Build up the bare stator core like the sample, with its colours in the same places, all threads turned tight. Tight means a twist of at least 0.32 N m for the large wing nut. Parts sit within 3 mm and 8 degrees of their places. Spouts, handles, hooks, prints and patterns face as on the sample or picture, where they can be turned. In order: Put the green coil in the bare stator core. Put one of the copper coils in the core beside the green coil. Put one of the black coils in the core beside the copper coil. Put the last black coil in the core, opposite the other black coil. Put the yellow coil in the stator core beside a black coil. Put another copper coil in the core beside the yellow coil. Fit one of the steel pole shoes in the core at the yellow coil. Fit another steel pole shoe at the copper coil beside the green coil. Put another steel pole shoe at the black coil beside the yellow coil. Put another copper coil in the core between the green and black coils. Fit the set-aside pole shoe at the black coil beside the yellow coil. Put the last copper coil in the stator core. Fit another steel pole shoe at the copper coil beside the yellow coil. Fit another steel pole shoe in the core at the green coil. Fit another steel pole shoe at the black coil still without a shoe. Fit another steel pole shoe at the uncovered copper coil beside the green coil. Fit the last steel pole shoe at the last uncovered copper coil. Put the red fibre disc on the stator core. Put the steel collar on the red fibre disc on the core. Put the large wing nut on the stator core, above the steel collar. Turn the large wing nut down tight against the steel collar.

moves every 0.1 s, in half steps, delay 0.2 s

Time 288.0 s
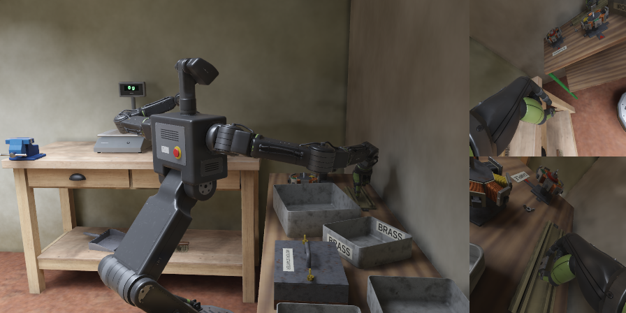C512 R625628665499600503516497599017t515525625i515571625m506543574r490540566l479539560e570576589 L460585756500600500402500478000t515464624i516442625m506457575r490460566l479461559e365562746

Rt501512497i502490498m500500497r500500497l500500497
Rt502518495i502486496m500500497l501500497
Rm500500497r500500497
Rt501516496i501485496m500500497r500500497l501501498
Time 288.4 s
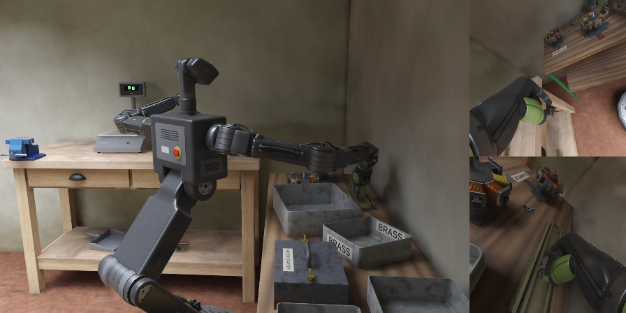C512 R625628665499600503516497599014t515526624i516569625m506543572r490540564l478539558e570576589 L460585756500600500402500478000t515464624i516442625m506457575r490460566l479461559e365562746

Rm500500497r500500497l501500498
Rm500500497r500500497l500500498
Ri503485496m500500497r500500497l500500498
hold
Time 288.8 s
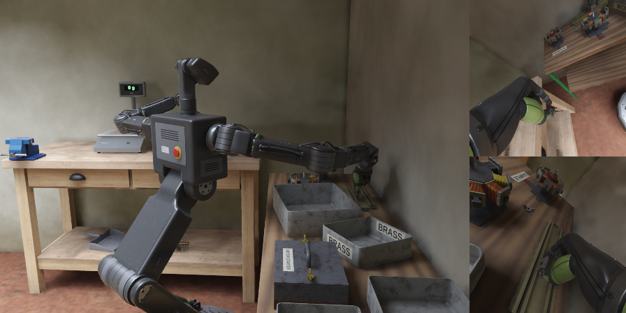C512 R625628665499600503516497599014t515527624i515569625m506543569r490540561l479540555e570576589 L460585756500600500402500478000t515464624i516442625m506457575r490460566l479461559e365562746

Rm500500497r500501498l500501498
R498496499
hold
Rm500501498r499501499l500501499
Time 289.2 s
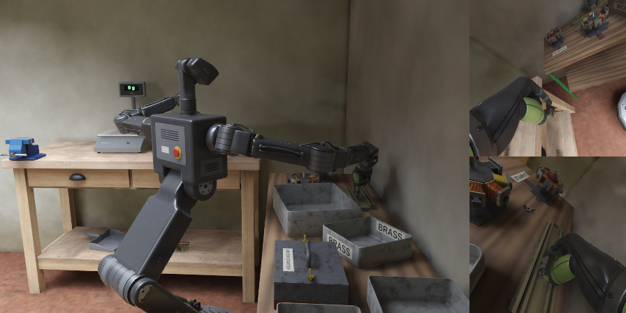C512 R625628665499600503516497599014t515527624i516569625m506543566r491540558l479540553e570576589 L460585756500600500402500478000t515464624i516442625m506457575r490460566l479461559e365562746

hold
hold
R500484500m500501500r500501499
R498468501
R492448500501504502500
